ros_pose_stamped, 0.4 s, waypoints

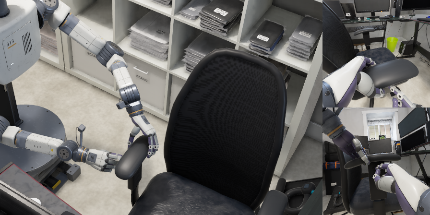R 648 -37 573, 67 59 -45, 71 -35 61, 0, tips 33 78 94, 30 109 122, 6 40 64, -10 37 59, -22 37 54. L 713 -9 655, 10 -56 -83, -99 -9 -6, 70, tips 13 -5 125, 21 -91 126, 4 -89 125, -13 -85 122, -28 -98 106. Camera 1382 -1069 2181, -34 61 -71, 85 53 5
right_pose: {position: {x: 0.6480, y: -0.0369, z: 0.5728}, orientation: {x: 0.633, y: 0.571, z: 0.524, w: 0.007}}
right_gripper: {position: 0.0000}
right_thumb: {thumb_x: 0.0328, thumb_y: 0.0780, thumb_z: 0.0943}
right_index: {index_x: 0.0298, index_y: 0.1090, index_z: 0.1219}
right_middle: {middle_x: 0.0056, middle_y: 0.0403, middle_z: 0.0636}
right_ring: {ring_x: -0.0099, ring_y: 0.0374, ring_z: 0.0587}
right_little: {little_x: -0.0219, little_y: 0.0373, little_z: 0.0542}
left_pose: {position: {x: 0.7134, y: -0.0091, z: 0.6549}, orientation: {x: 0.700, y: -0.650, z: 0.237, w: 0.177}}
left_gripper: {position: 0.0702}
left_thumb: {thumb_x: 0.0130, thumb_y: -0.0046, thumb_z: 0.1247}
left_index: {index_x: 0.0207, index_y: -0.0911, index_z: 0.1256}
left_middle: {middle_x: 0.0036, middle_y: -0.0886, middle_z: 0.1253}
left_ring: {ring_x: -0.0131, ring_y: -0.0852, ring_z: 0.1219}
left_little: {little_x: -0.0278, little_y: -0.0975, little_z: 0.1059}

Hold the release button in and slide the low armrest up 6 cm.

right_pose: {position: {x: 0.6238, y: -0.0413, z: 0.5742}, orientation: {x: 0.636, y: 0.572, z: 0.518, w: 0.001}}
right_thumb: {thumb_x: 0.0327, thumb_y: 0.0786, thumb_z: 0.0945}
right_index: {index_x: 0.0275, index_y: 0.1202, index_z: 0.1169}
right_middle: {middle_x: 0.0056, middle_y: 0.0403, middle_z: 0.0635}
right_ring: {ring_x: -0.0100, ring_y: 0.0374, ring_z: 0.0593}
right_little: {little_x: -0.0214, little_y: 0.0374, little_z: 0.0548}
left_pose: {position: {x: 0.7142, y: -0.0098, z: 0.6607}, orientation: {x: 0.698, y: -0.650, z: 0.244, w: 0.175}}
left_gripper: {position: 0.0761}
left_thumb: {thumb_x: 0.0127, thumb_y: -0.0009, thumb_z: 0.1247}
left_index: {index_x: 0.0205, index_y: -0.0952, index_z: 0.1256}
left_middle: {middle_x: 0.0038, middle_y: -0.0926, middle_z: 0.1256}
left_ring: {ring_x: -0.0133, ring_y: -0.0893, ring_z: 0.1220}
left_little: {little_x: -0.0279, little_y: -0.1002, little_z: 0.1049}
